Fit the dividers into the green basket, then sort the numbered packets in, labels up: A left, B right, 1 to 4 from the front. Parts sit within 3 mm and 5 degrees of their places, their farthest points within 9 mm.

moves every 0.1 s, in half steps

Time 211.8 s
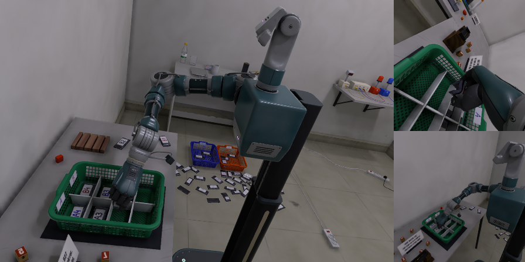C529 R472672413470595504503506400020t515522625i515572626m507543571r490541565l478539558e487606515

R502572500
R504558499
R504548499500498500500
R504538497
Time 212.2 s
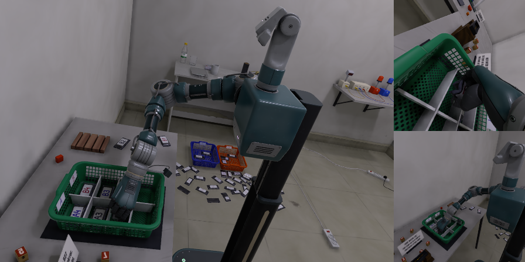C529 R472685413470595504503505400020t515522625i515572626m507543571r490541565l478539558e489614514

R502532500
R502520500
hold
hold
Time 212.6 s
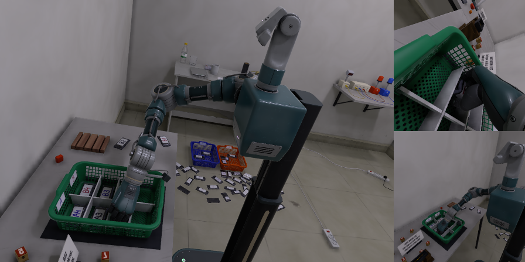C529 R472689413470595504504505400020t515522625i515572626m507543571r490541565l478539558e490616513

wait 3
R502500500
R502500502
hold
R504500499
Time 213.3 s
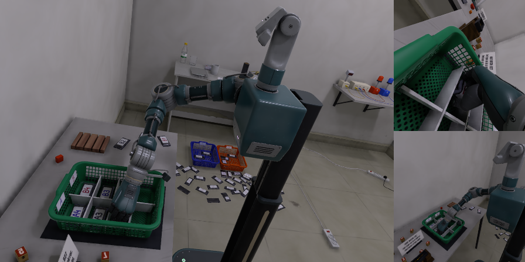C529 R472689414470595504503505400020t515522625i515572626m507543571r490541565l478539558e490616514

hold
Rt500502500i500498500
Rt500501500i500499500m500500501
Rt500499500i500501500m500501500
Rt500499500i500501500m500501500
